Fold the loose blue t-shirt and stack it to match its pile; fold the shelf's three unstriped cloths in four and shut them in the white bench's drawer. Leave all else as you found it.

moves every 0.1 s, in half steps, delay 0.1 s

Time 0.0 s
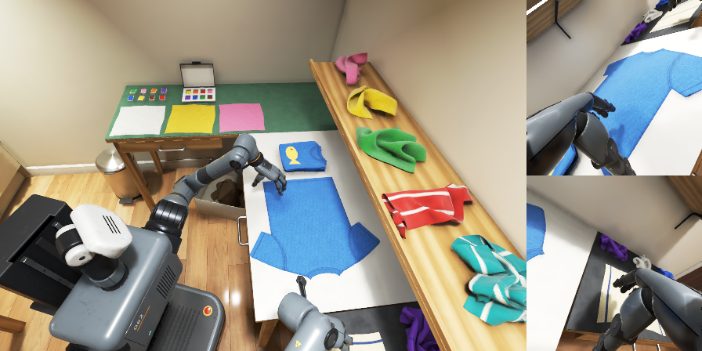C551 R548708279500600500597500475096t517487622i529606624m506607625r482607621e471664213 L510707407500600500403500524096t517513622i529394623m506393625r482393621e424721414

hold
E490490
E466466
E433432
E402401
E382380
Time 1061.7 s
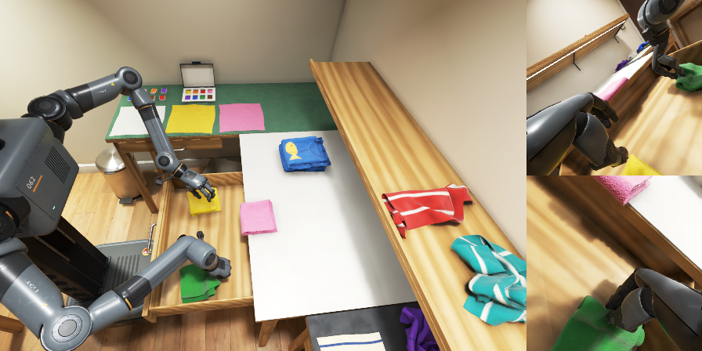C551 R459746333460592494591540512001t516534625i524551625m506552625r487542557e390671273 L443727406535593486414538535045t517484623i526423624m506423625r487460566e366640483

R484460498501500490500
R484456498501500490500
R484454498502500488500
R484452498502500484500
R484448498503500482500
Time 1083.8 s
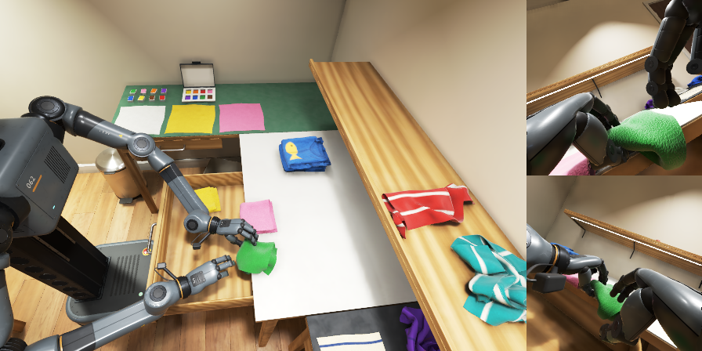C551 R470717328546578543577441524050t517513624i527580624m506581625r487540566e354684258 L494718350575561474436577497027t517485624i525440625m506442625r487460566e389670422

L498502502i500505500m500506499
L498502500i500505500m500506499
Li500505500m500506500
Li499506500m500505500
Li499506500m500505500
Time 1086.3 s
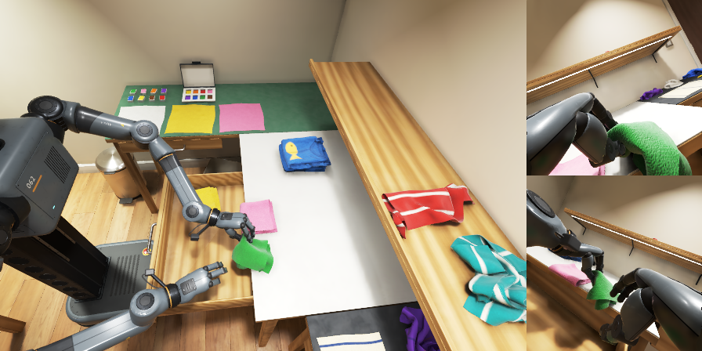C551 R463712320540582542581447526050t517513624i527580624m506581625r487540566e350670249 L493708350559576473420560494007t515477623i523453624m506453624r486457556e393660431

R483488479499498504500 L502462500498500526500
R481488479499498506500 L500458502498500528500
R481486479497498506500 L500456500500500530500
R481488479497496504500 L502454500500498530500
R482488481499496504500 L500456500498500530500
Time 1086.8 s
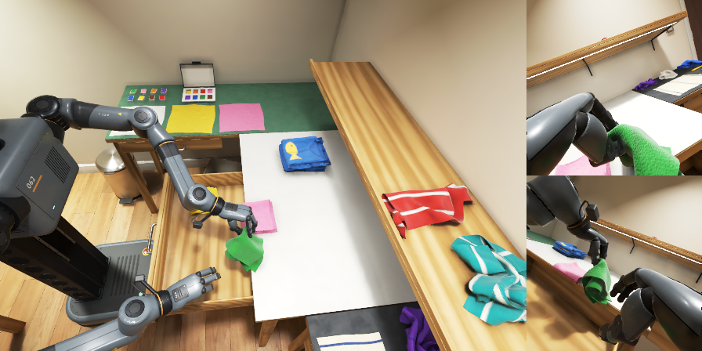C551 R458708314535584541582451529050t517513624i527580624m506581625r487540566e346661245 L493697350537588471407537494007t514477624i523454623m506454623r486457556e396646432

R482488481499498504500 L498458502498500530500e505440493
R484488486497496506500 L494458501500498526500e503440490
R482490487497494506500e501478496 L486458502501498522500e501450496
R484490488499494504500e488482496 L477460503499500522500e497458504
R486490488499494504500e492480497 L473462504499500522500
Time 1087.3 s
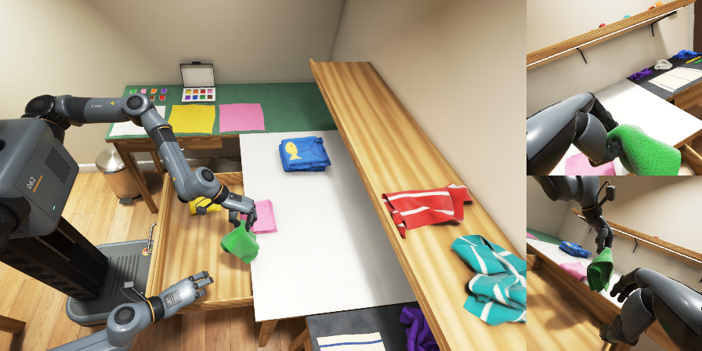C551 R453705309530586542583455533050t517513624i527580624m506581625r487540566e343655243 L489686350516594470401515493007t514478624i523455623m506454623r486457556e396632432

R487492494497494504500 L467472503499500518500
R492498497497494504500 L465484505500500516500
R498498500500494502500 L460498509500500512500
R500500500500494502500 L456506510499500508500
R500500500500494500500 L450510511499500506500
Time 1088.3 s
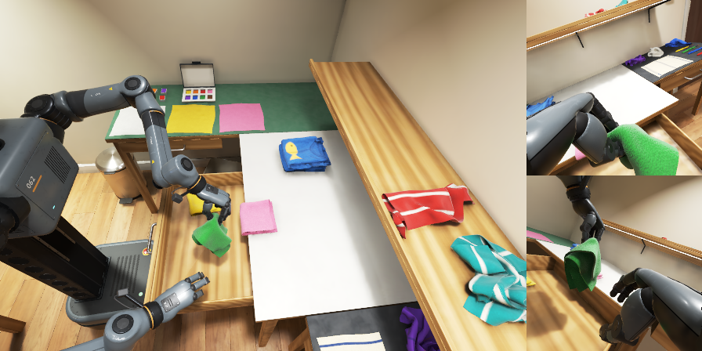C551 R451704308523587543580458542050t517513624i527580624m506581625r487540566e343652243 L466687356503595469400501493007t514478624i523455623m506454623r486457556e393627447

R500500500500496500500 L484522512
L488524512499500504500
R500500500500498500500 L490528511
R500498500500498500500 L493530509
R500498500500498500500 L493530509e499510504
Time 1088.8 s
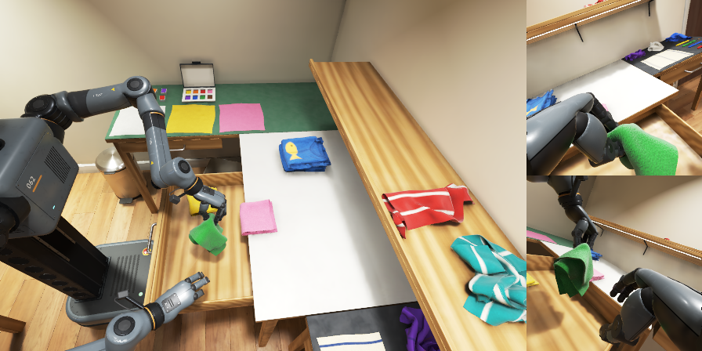C551 R451704308522587544579458544050t517513624i527580624m506581625r487540566e344653243 L463695359502595469400500493007t514478624i523455623m506454623r486457556e392631450

R500500500500498500500 L495528509e499510504
R500500500500498500500 L497528510e499514504
L497526508e500514502
L497518504e500510502
L498508502e500504500
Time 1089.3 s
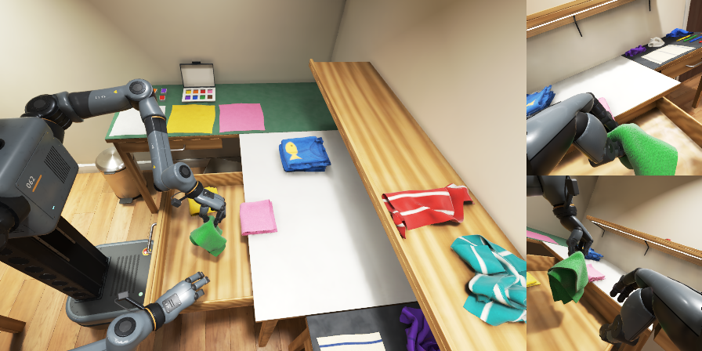C551 R451704308522587544579458545050t517513624i527580624m506581625r487540566e344653243 L462701361502595469400500493007t514478624i523455623m506454623r486457556e392634451

hold
hold
hold
Rt500499500i500501500
R500502502502498502500t500494500i501506500m500506500 L501498506504500503500
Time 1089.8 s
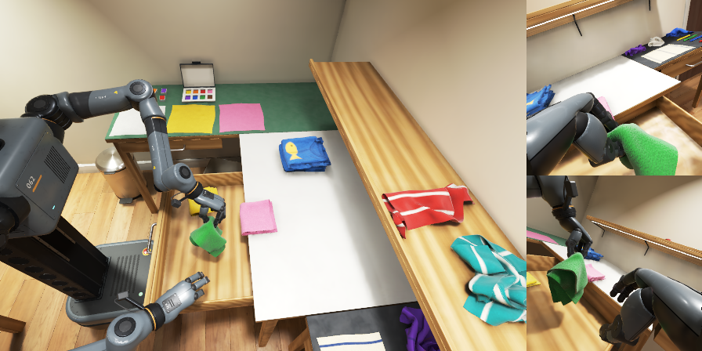C551 R451704308522587544579458545050t517513624i527580624m506581625r487540566e344653243 L462702361502595469400500493007t514478624i523455623m506454623r486457556e392634451

R500502502503498505500t500490500i501510500m500509500 L501496510508500503500
R502502502505498505500 L498494512511498506500
R502502502505498507500m500505500 L498494512513496506500
R500504502505498507500 L498494514516496504500
R500502502505500507500 L498494516515498506500
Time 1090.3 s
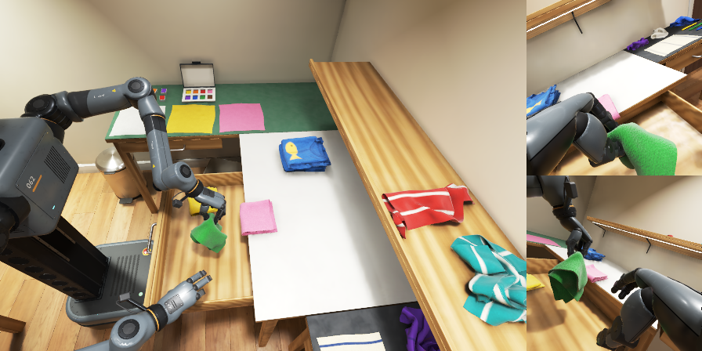C551 R451705309516586548580460545069t517504624i528590624m506590625r487540566e346653243 L461701364499598480400497490007t514478624i523455623m506454623r486457556e392630449

R500504502507498509500 L498492516517498506500
R501504504507498509500 L497492518519496507500
R501504504507498509500 L499492520519496507500
R500506502509498509500 L499492520519496507500e503478480
R499506504509498509500 L497492520519496507500e503476476
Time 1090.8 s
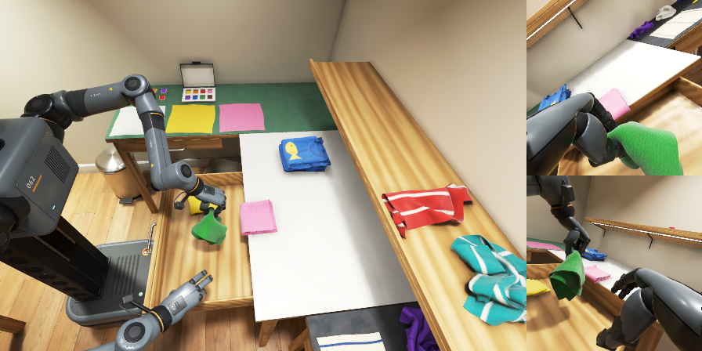C551 R451707310508584554583464544070t517503624i528590624m506590625r487540566e349654244 L461699370494600496401494487007t513478624i523455623m506454623r486457556e393625445

R501504504507498509500 L497492520519496507500
R501504504507498509500 L499492520519496507500
R501504504509498509500 L499492520521496507500
R499506504509498509500 L497492520521496507500
R500506502507498509500 L497492520519496507500
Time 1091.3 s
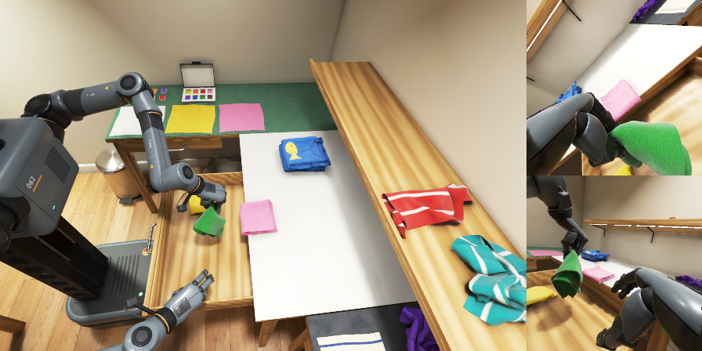C551 R451708311499580561585469543070t517503624i528590624m506590625r487540566e352655245 L460697376488598515402491482007t513478624i523455623m506454623r486457556e394621440

R499504504507498509500 L497494518519496507500
R501504504507498509500 L499494518519496507500
R501504504507498509500 L499494518517496506500
R500504502507498507500 L500494516515496506500
R500502502505498507500 L498494514516496504500
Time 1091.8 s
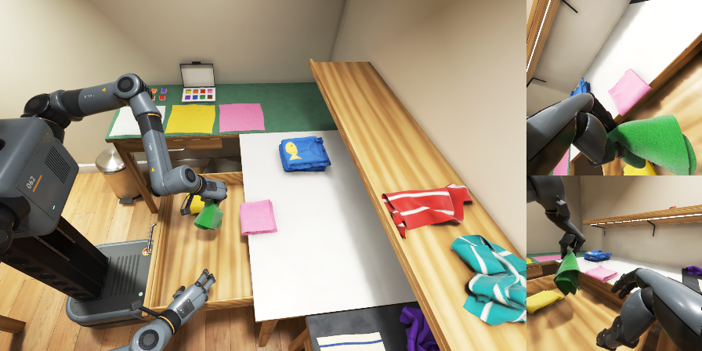C551 R451709312491575566586473543070t517503624i528590624m506590625r487540566e355657246 L459695382482594530403489477007t513478624i523455623m506454623r486457556e394620435

R499504504505498507500 L496496514514496504500
R502504502505500505500 L498496514512498504500
R500504502503500505500 L500496512512498504500
hold
R500500500 L498500500502498502500
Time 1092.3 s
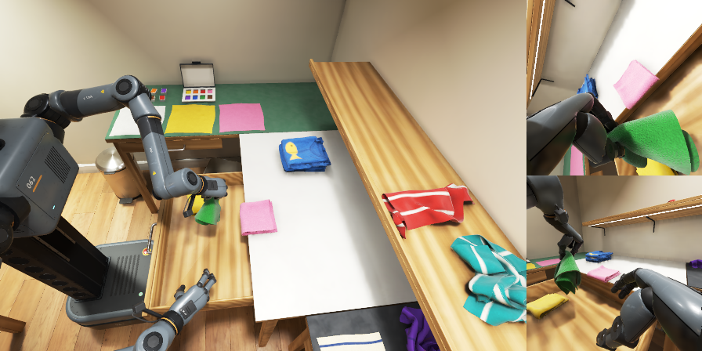C551 R451710313487572568587476542070t517503624i528590624m506590625r487540566e356658246 L459694385479589540404489474007t513478624i523455623m506454623r486457556e395619432

hold
hold
hold
hold
hold
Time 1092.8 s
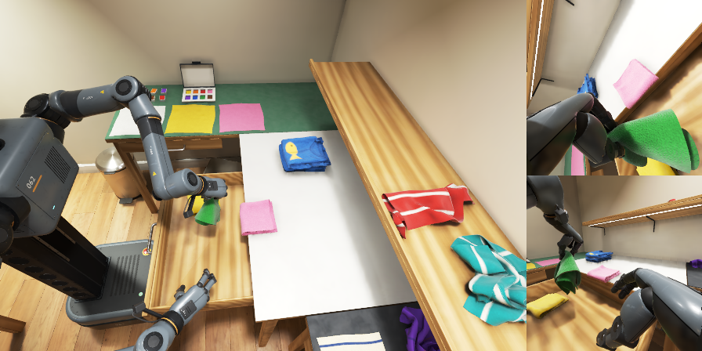C551 R451710313487572568587476542070t517503624i528590624m506590625r487540566e356658246 L459694385479589539404489473007t513478624i523455623m506454623r486457556e395620432

hold
hold
hold
hold
hold
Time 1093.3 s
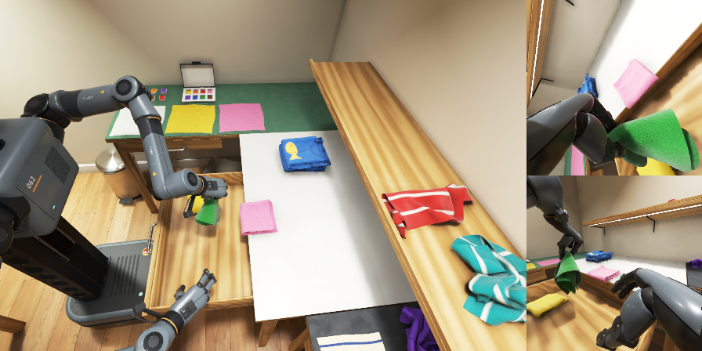C551 R451710313487572568587475542070t517503624i528590624m506590625r487540566e356658246 L459694385479589539404489473007t513478624i523455623m506454623r486457556e395620432

hold
hold
hold
hold
hold
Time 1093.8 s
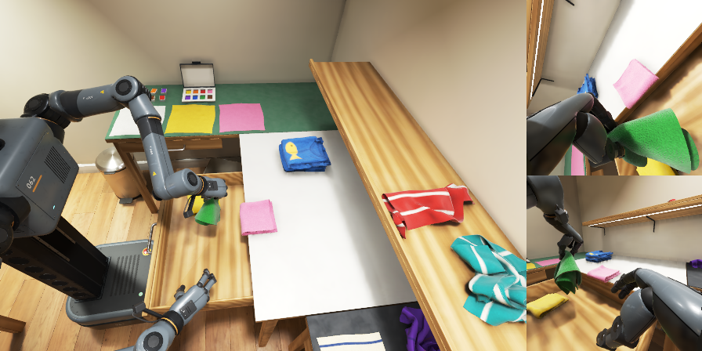C551 R451710313487572568587475542070t517503624i528590624m506590625r487540566e356658246 L459694385479589539404489473007t513478624i523455623m506454623r486457556e395620432

hold
hold
hold
hold
hold
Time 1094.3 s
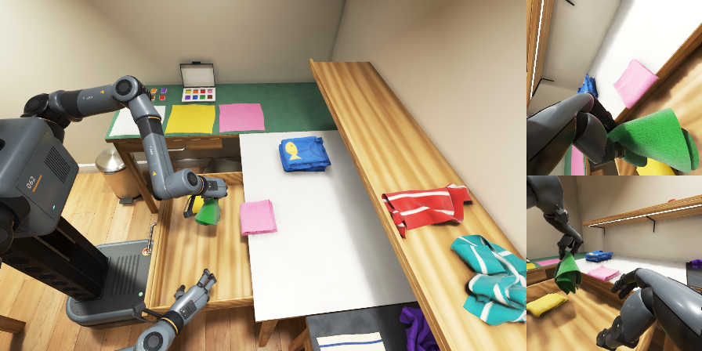C551 R451710313487572568587475542070t517503624i528590624m506590625r487540566e356658246 L459694385479589539404489473007t513478624i523455623m506454623r486457556e395620432

hold
hold
hold
hold
hold
R499498510502506498500t500498500i500502500m500502500
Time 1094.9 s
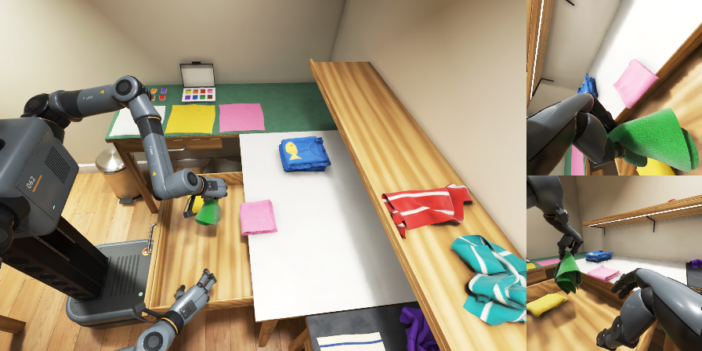C551 R451710313487572568587475542070t517503624i528590624m506590625r487540566e356658246 L459694385479589539404489473007t513478624i523455623m506454623r486457556e395620432

R497496520504512499500t500492500i501508500m500508500
R494496525506514499500t500488500i501511501m500512500
R496494528507516497500
R495494532507520495500i500505500
R495494534507522495500i500501500
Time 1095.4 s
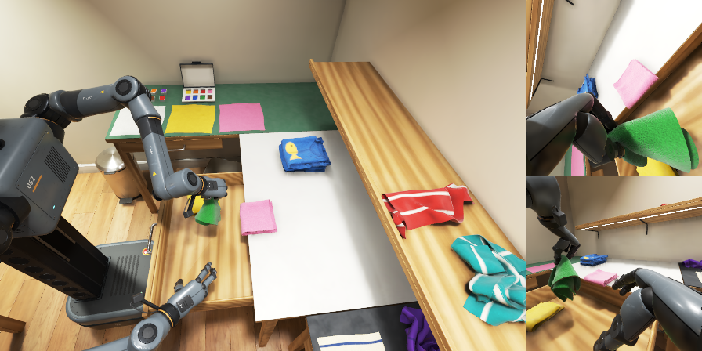C551 R450708319497569572591472530093t517492623i529601625m506602625r487540566e351661246 L459694385479589539404489473007t513478624i523455623m506454623r486457556e395620432

R495494536509522495500
R494494540509524495500
R494494542509526495500
R494492542509526495500
R496492544509526495500
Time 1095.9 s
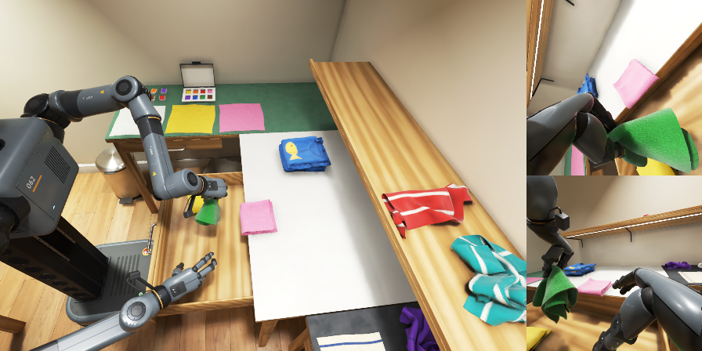C551 R450707330517563576594467506094t517491623i529602625m506602625r487540566e343672249 L459694385479589539404489473007t513478624i523455623m506454623r486457556e395620432

R496494544511526495500
R494494544511526495500
R494494546509528495500
R494494546509528495500
R494494544509526493500e476570567
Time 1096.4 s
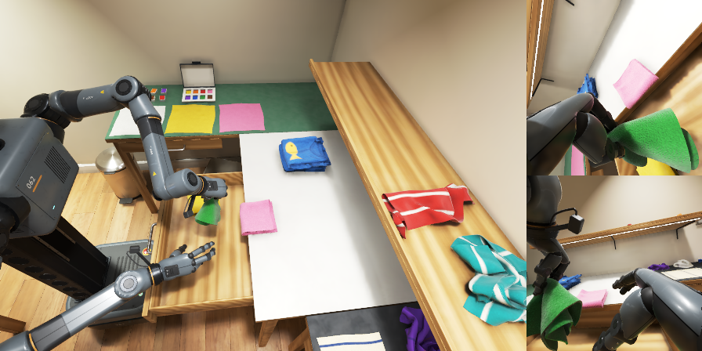C551 R449705342539555574591464479094t517491623i529602625m506602625r487540566e335691261 L459694385479589540404489473007t513478624i523455623m506454623r486457556e395620432

R496494542509524495500e478564572
R496494542509524495500e479560580
R496494540509522495500e478552582
R495496538507520497500
R495496534507520497500
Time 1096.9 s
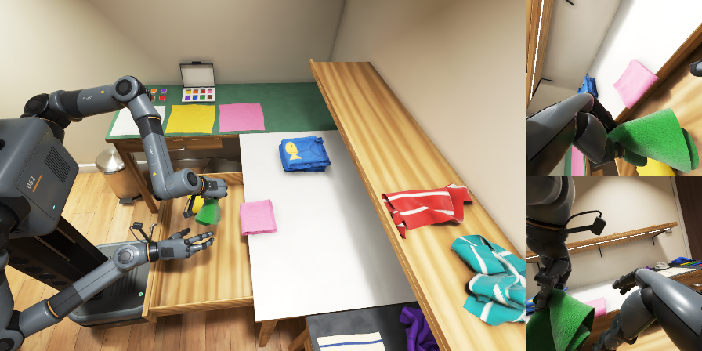C551 R448703353558547567581462456094t517491623i529602625m506602625r487540566e329706282 L459694385479589539404489473007t513478624i523455623m506454623r486457556e395620432

R495496532507518497500
R498496528507516497500
R499498524505514497500
R498500514502508498500
hold
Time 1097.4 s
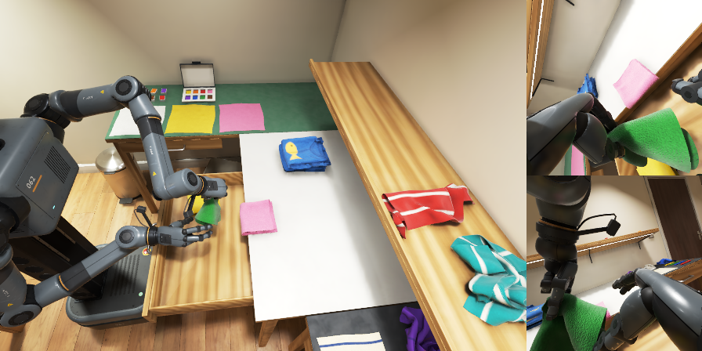C551 R448701360569542559572463442094t517491623i529602625m506602625r487540566e326712298 L459694385479589539404489473007t513478624i523455623m506454623r486457556e395620432

hold
hold
R499502506
R498504514
R497506518
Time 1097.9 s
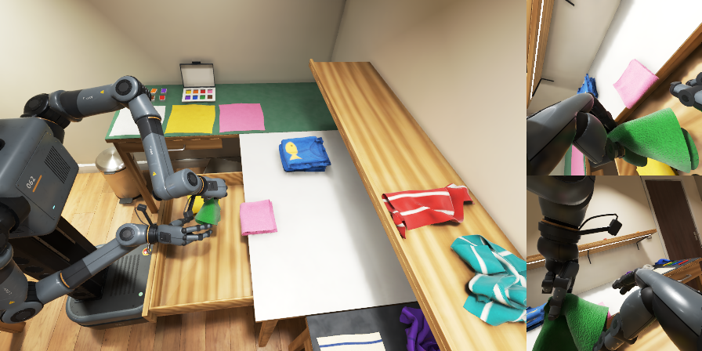C551 R447702361569542559572463442094t517491623i529602625m506602625r487540566e326712298 L459694385479589539404489473007t513478624i523455623m506454623r486457556e395620432

R497508518
R499508520
R501508520
R505506519
R507506519e516502504
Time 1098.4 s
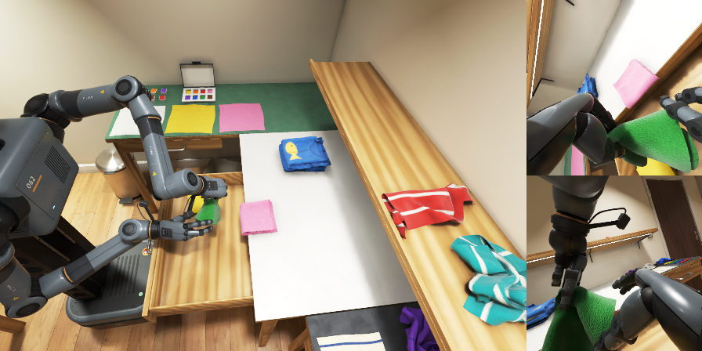C551 R447704367569542559572463442094t517491623i529602625m506602625r487540566e327713302 L459694385479589539404489473007t513478624i523455623m506454623r486457556e395620432

R508506517e521502497
R508504511e521502493
R505502507
L500498500
hold
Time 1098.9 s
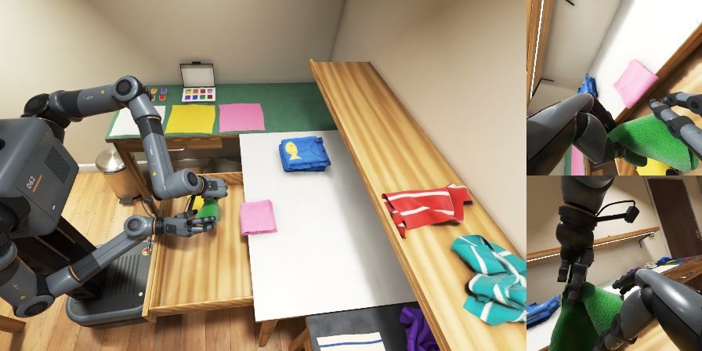C551 R449705370569542559572463442094t517491623i529602625m506602625r487540566e331713302 L459694385479589539404489473007t513478624i523455623m506454623r486457556e395620432

hold
Rt500505501i500498500m500498500
R502500498t500507501i500496500m500495500
Rt500506500i500496500
R502500500t500504500i500497500m500495500
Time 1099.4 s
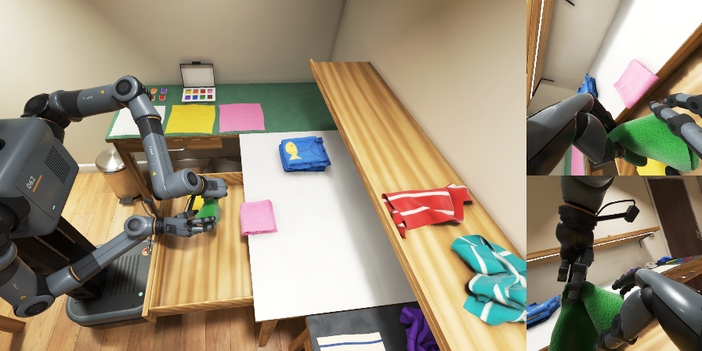C551 R449705370569542559572463442084t517498624i528598625m506598625r487540566e331713302 L459694385479589539404489473007t513478624i523455623m506454623r486457556e395620432

Rt500503500i500496500m500495500
Rt500504500m500495500
R500500500i500497500m500495500
Rt500503500i500497500m500495500
R500502500t500503500i500497500m500495500
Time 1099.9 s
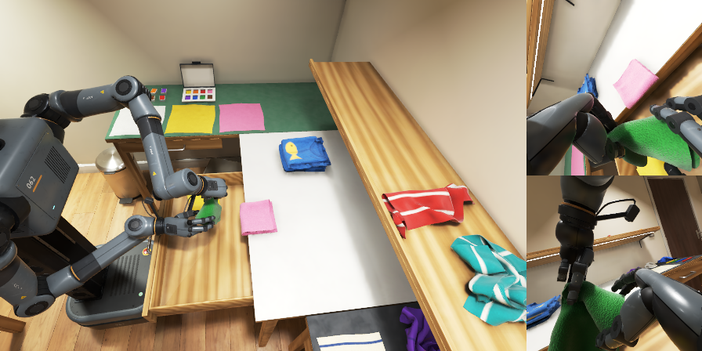C551 R450705370569542559572463442073t517502624i528593625m506591625r487540566e331713302 L459694385479589539404489473007t513478624i523455623m506454623r486457556e395620432

R500502500500498502500t500504500i500497500m500495500
R500502500503496507500i500497500m500495500
R502502500505492511500t500503500i500497500m500495500
R502502502504490513500t500503500i500497500m500495500
R499504504506490513500t500503500i500497500m500495500
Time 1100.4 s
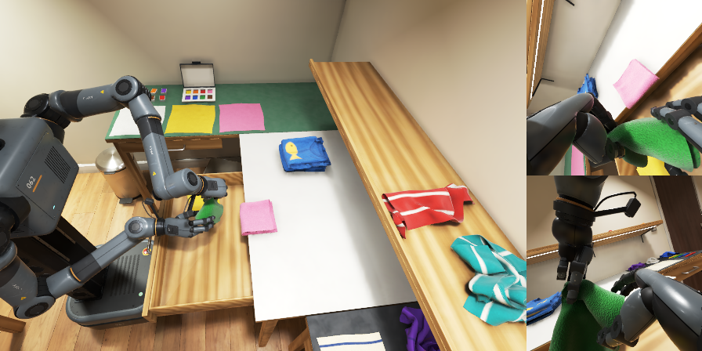C551 R450706370563545564578470445062t517507624i527588625m506583625r487540566e332713300 L459694385479589539404489473007t513478624i523455623m506454623r486457556e395620432

R499506504506490513500t500503500i500497500m500495500
R499506506504490513500t500503500i500497500m500495500
R499504506504490513500t500504500i500496500m500495500
R499506504506490513500m500495500
R499506504506490515500t500504500i500496500m500495500
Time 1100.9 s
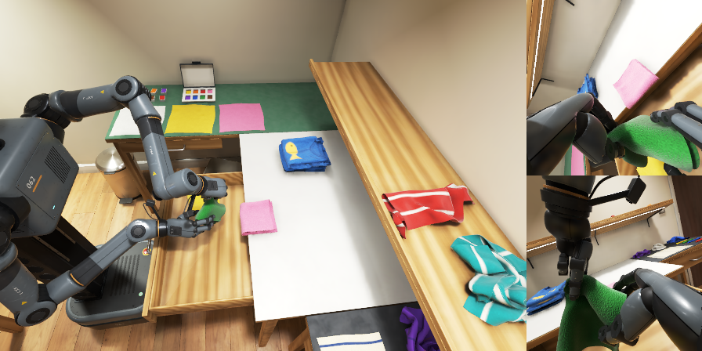C551 R449708372550548572586483452051t517511624i527583625m506576625r487540566e337712295 L459694385479589539404489473007t513478624i523455623m506454623r486457556e395620432

R499504504506488515500t500504500i500496500m500495500
R502504502506488515500t500504500i500496500m500495500
R502504502506488515500t500504500i500495500m500495500
R502502502506488517500t500504500i500495500m500495500
R502500500506488515500t500505500i499494500m500495500
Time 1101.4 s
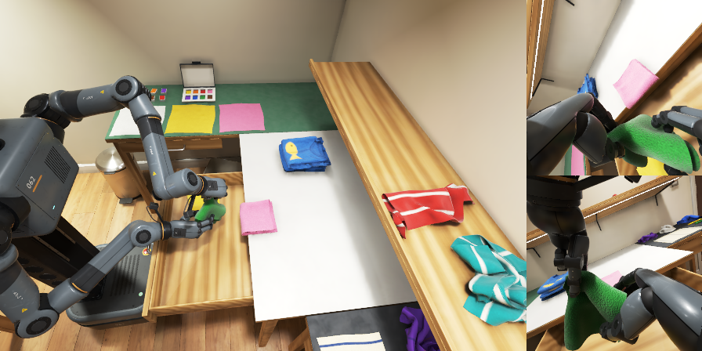C551 R449709373534550580592499461039t517517624i526577625m506568625r487540566e344708287 L459694385479589539404489473007t513478624i523455623m506454623r486457556e395620432

R502500500505492509500t499505500i499494500m500495500
R500500500501498504500t499505500i499494500m500495500
Rt500505500i499494500m500494500
Rt500505500i499493500m500494500
Rt500506500i499493500m500494500
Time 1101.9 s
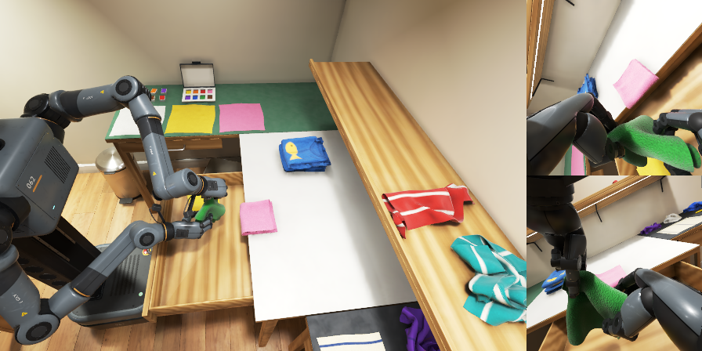C551 R449709373529550582593504464023t517524624i525568625m506560625r487540566e347707285 L459694385479589539404489473007t513478624i523455623m506454623r486457556e395620432

R500500500500498500500t500506500i499493500m500494500
Rt500506500i499493500m500494500
Rt500506499i499493499m500494499
R500498500500500502500t500507499i499492499m500494499
Rt500507499i499493499m500493499
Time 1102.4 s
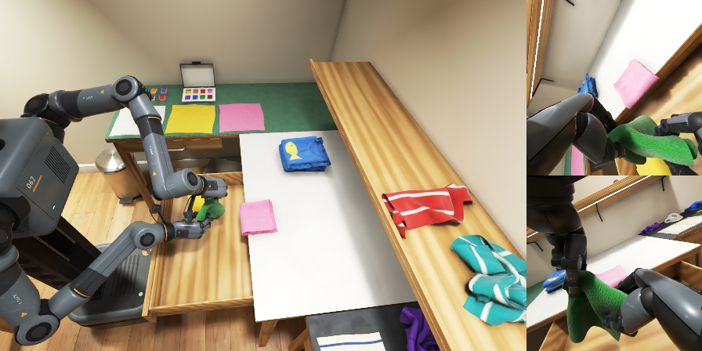C551 R449709373528550582594505465009t516530624i524558625m506553625r487540566e347707284 L459694385479589539404489473007t513478624i523455623m506454623r486457556e395620432

Rt501502500i499494500
Ri499493499m500497499
Ri499492499
Rt501513497m500494497
Rt503527491i499488495m500487493r500500498
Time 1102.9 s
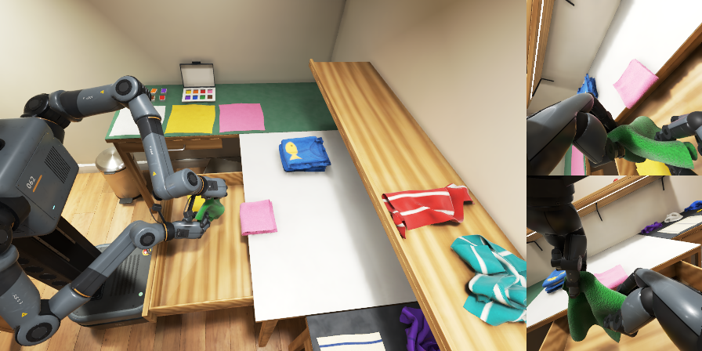C551 R449709373528550582594505465007t516528625i524553626m506551626r487540566e347707284 L459694385479589539404489473007t513478624i523455623m506454623r486457556e395620432

Rt505540483i499482491m500481489r500500497
Rt506543479i498480489m500480487
Rt507542480r500500497
Rr500500497
R500500500
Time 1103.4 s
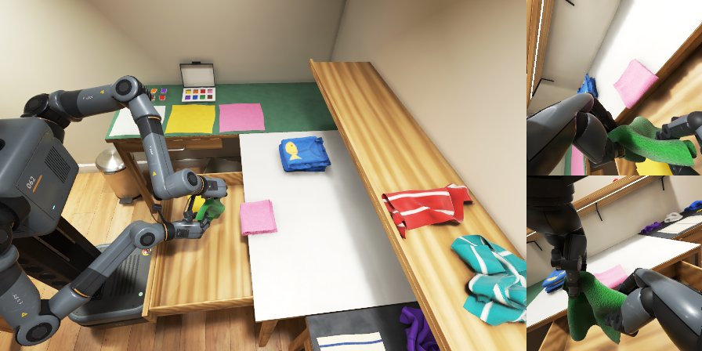C551 R449709373528550582594505465003t516531624i524553625m506549625r487541562e347707284 L459694385479589539404489473007t513478624i523455623m506454623r486457556e395620432

Ri498479490r500500497
hold
Rr500501497
hold
Rt506542480r500501498
Rr500501499
R503498494498498500500r500501499 L502500498498500500500
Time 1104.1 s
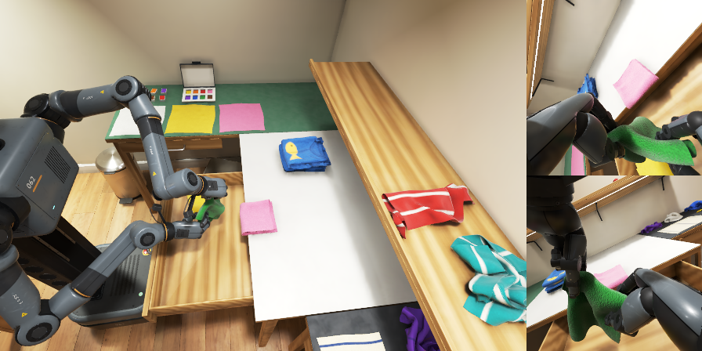C551 R449709373528550582594505465003t516531624i524553625m506550625r487542557e347707284 L459694385479589539404489473007t513478624i523455623m506454623r486457556e395620432

R506496489496496499500i498478490r500501499 L505500495494500497500
R510494485494494499500 L505498491490500497500
R510494483492494499500 L506498487490500499500e497496504
R511494479492494501500 L506500487490500499500e497496504
R513496478492492501500 L506500487488500496500
